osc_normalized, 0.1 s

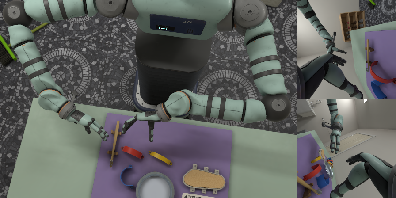R 508 -226 161, 50 50 -71, 16 75 64, 81, tips 13 -11 103, 18 89 104, 4 90 106. L 488 -82 152, 77 -22 -60, 18 98 -12, 81, tips 13 10 103, 18 -89 104, 3 -89 105. Base. Camera 642 -23 1170, -27 -4 -96, -15 99 0

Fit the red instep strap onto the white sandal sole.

[0.000, 0.000, 0.000, 0.000, 0.000, 0.000, -1.00, 0.000, 0.000, 0.000, 0.000, 0.000, 0.000, 0.000, 0.000, 0.000, -0.003, -0.008, -0.003, 0.023, -0.019, -0.013, -1.00, 0.000, 0.000, 0.000, 0.000, 0.000, 0.000, 0.000, 0.000, 0.000, 0.000, 0.000, 0.000]
